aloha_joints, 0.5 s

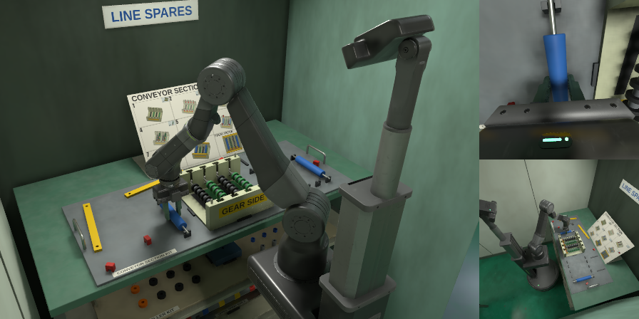R joints -42 42 94 1 44 37, 448 263 33, -1 0 -100, 8 -100 0, 32. Torso joints 479. Base. Camera -639 606 873, 76 -42 -49, -48 -88 1
[-0.730, 0.735, 1.638, 0.011, 0.775, 0.639, 0.29, 0.479, 0.000, 0.000, 0.000]

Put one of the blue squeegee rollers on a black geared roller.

[-0.726, 0.708, 1.637, 0.010, 0.805, 0.636, 0.00, 0.479, 0.000, 0.000, 0.000]
